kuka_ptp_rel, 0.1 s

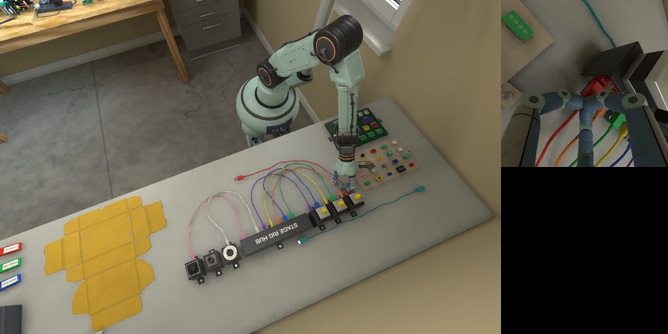R joints -17 29 124 52 -19 31, 502 102 35, 55 -7 -83, 28 -92 26, 0, tips 0 -8 133, 5 3 131, -6 6 135. Torso joints 282. Base. Camera 706 -377 1019, -42 13 -90, 38 92 -4

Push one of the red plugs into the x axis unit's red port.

PTP_REL {A1 0.09, A2 0.17, A3 -0.37, A4 0.35, A5 0.18, A6 -0.45}
GRIP(13.6)
